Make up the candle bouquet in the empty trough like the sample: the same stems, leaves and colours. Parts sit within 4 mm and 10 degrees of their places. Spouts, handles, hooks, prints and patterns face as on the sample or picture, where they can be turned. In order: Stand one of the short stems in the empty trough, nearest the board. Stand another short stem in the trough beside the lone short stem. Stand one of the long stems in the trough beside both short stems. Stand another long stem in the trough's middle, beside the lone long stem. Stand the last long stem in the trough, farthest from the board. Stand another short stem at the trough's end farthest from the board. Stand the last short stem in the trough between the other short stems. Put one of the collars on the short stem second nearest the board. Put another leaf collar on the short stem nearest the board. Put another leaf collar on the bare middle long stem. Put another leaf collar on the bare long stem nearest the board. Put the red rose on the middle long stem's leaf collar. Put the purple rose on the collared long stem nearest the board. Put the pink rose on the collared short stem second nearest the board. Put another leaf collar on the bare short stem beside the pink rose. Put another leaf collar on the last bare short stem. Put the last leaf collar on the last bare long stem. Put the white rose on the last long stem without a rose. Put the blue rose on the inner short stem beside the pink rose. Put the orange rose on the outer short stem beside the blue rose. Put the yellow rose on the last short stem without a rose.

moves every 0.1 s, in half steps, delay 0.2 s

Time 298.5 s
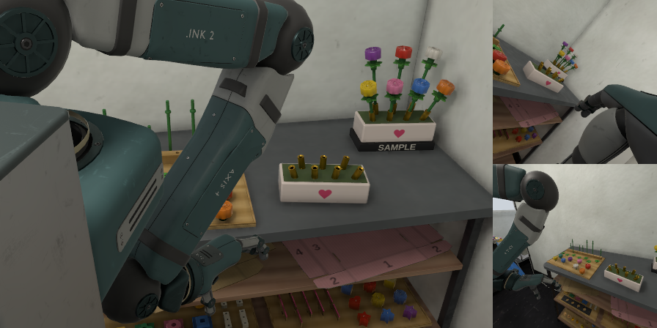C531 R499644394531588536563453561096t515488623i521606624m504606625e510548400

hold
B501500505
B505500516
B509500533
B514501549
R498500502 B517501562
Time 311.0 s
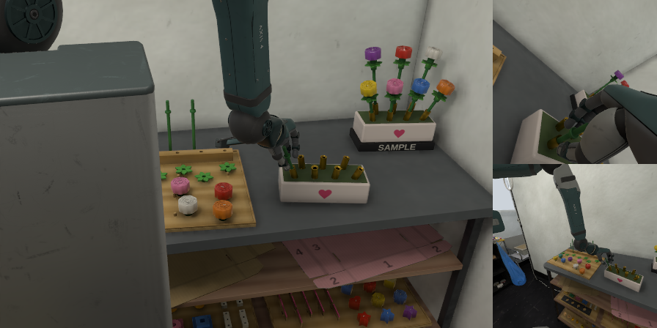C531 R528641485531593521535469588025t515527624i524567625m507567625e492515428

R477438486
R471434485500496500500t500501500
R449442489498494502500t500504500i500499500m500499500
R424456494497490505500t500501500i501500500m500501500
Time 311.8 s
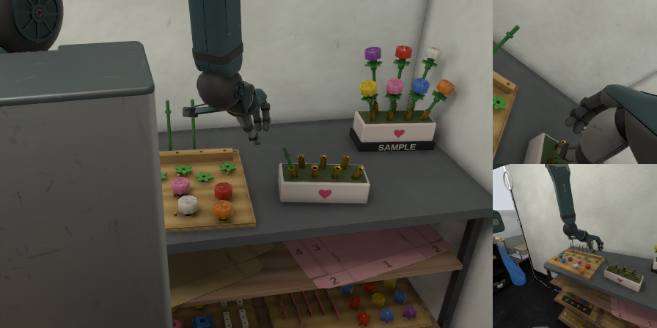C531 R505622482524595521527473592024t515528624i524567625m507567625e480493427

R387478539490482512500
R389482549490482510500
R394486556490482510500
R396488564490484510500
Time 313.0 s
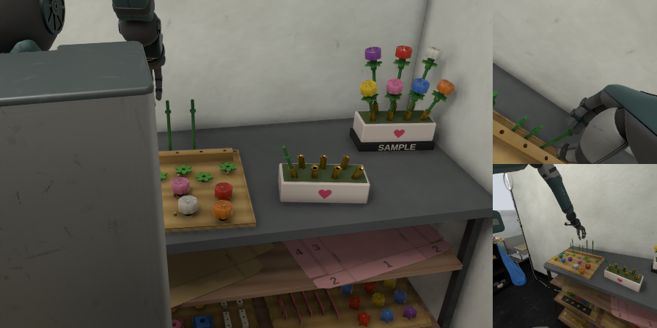C531 R448624521502600502501498600024t515527624i524567625m507566625e448501438

R491560518
R497538505500500502500
R500518500
R502506500500500500500
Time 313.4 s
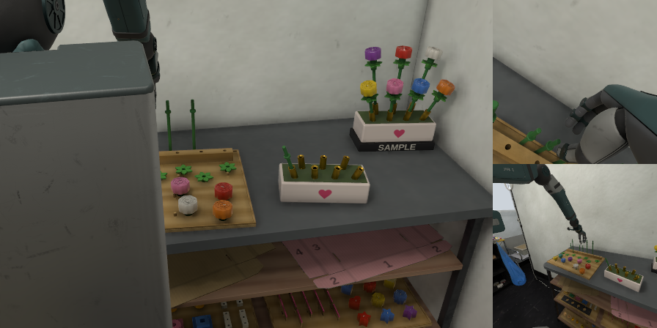C531 R444636526500600500501500600024t515527624i524567625m507566625e447515442

R502500500
hold
R500502500
R500520500
R500540500
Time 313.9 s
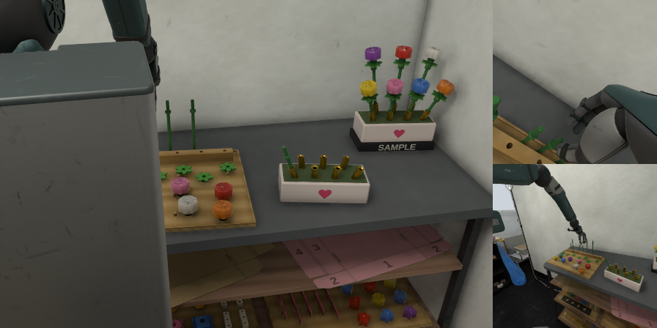C531 R445637526500600500501500600024t515527624i524567625m507566625e447516442

R502558500
R502564500
R502556500
R500538500t500505500i500495500m500496500
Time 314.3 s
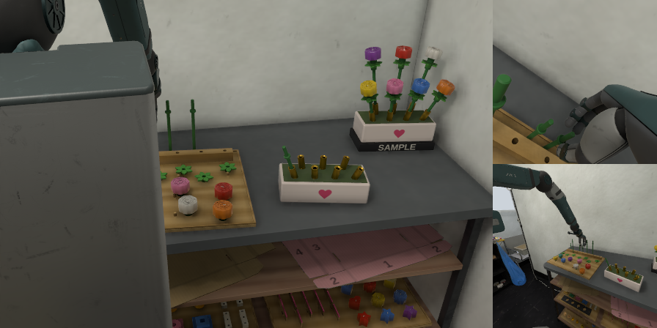C531 R445647526500600499501501600024t515527624i524567625m507566625e447525443

R500520500
R500508500i500495500m500496500
R500502500t500504500i500495500m500496500
Rt500504500i500495500m500496500
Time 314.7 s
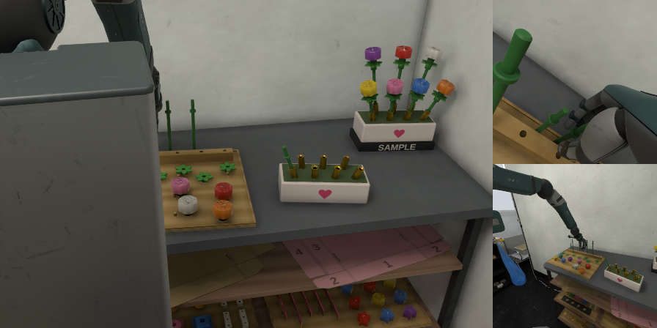C531 R445653526500600500501500600015t515532624i524562625m507563625e447531443

Rt500504500i500495500m500496500
Rt500504500i500495500m500495500
Rt500504500i500495500m500495500
Rt499504500i500494500m500495500
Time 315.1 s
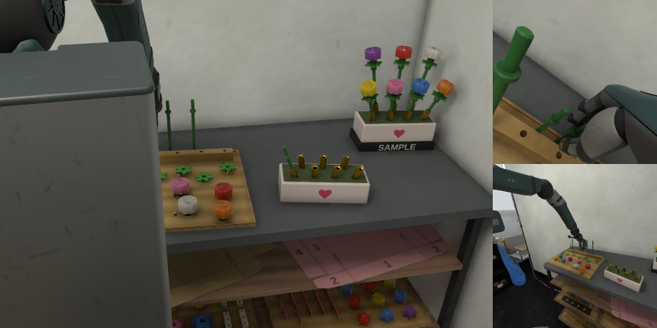C531 R445653526500600500501500600005t516536624i524556626m507557625e447531443

Rt499504500m500495500
Rt500502499i499498499m499499499
hold
Ri499500499
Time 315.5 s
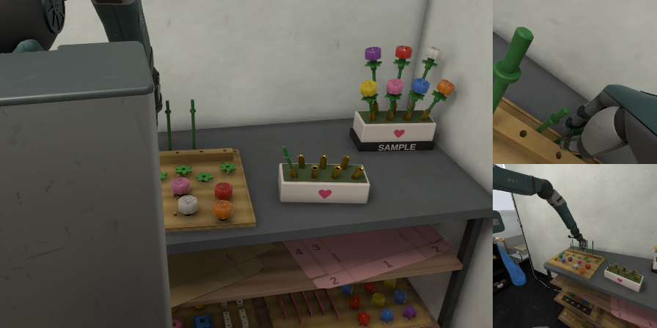C531 R445653526500600500501500600000t515537625i524552626m507554626e447531443

R500496500t501503499
R500478500
R500456500
R502426500502502500500
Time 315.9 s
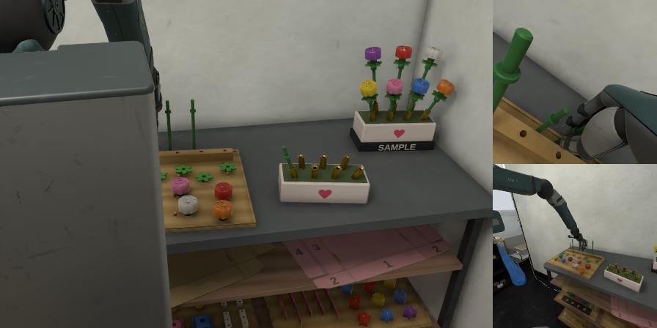C531 R445651526500600500501500600000t515539624i524553625m506555625e447529443

R504402497502502502500
R508390497502502502500
R513390494502502500500
R523392490502504502500
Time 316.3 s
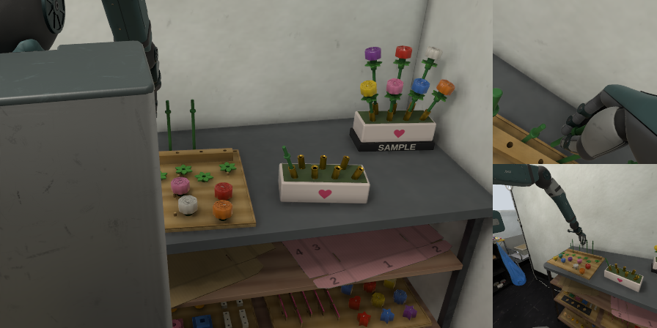C531 R445633526500600502503498600000t516539624i524553625m506555625e447512441

R532394484504506501500
R545400478504510501500
R558410471504512501500
R573430466504514501500
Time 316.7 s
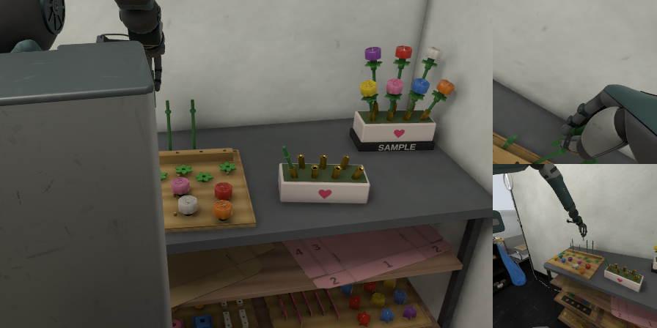C531 R452611523499600505507495600000t516539624i524553625m506555625e450493435

R587448462504518501500
R598468456504520501500t499502500i500498500
R601484453506520499500
R603502453506520499500
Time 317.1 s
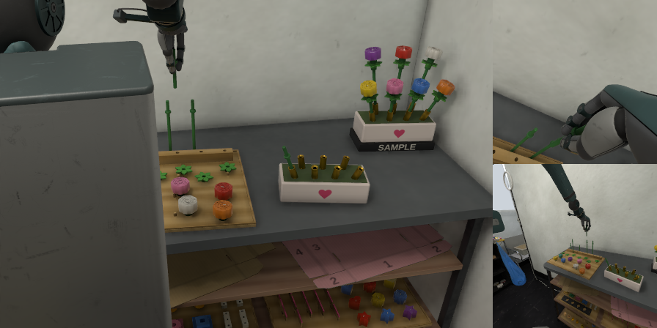C531 R468599515499600509519491598000t515539624i524553626m506555625e457481427

R603514453506522499500
R603524453506522499500
R601530453506522499500
R600536455506522499500
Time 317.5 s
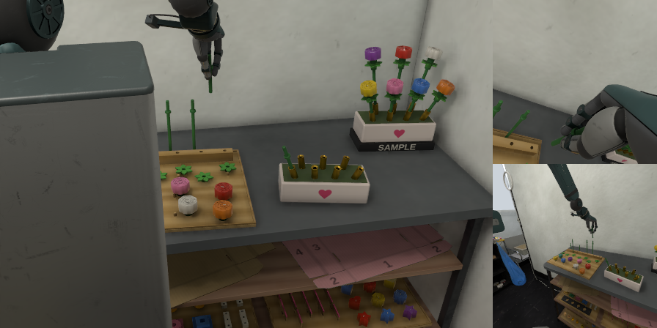C531 R489601505501599514534487593000t515538625i524552626m506555625e467480424

R600540455506522499500
R598544456506520499500
R596546456506520499500
R594548456504520497500
